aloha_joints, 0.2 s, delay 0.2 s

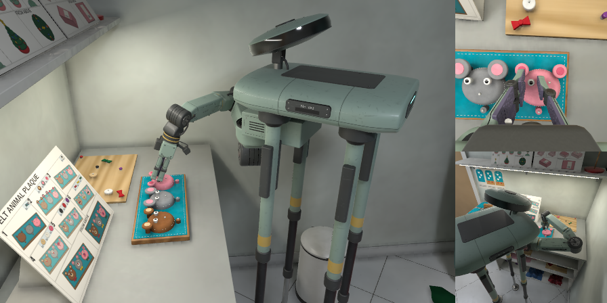R joints 55 100 -71 143 -85 79 -130, 557 147 76, 28 24 -93, 65 -76 0, 23. Torso joints 601. Base. Camera -307 1060 752, 47 -77 -43, -85 -52 1
[0.967, 1.752, -1.245, 2.494, -1.492, 1.370, -2.260, 0.19, 0.601, 0.000, 0.000, 0.000]

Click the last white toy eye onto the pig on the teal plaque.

[0.823, 1.807, -1.256, 2.278, -1.467, 1.390, -2.298, 0.21, 0.601, 0.000, 0.000, 0.000]
